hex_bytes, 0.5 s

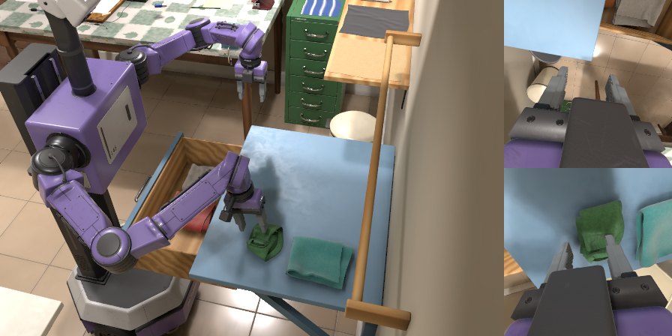R -29 1027 835, 20 98 -5, 95 -20 -25, 53. L -29 934 1306, 0 100 0, -97 0 26, 61. Base. Camera 1865, -2 70 72, 100 3 0

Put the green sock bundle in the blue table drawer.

8077F19647E37FE8007008008008008008008005A4800800800
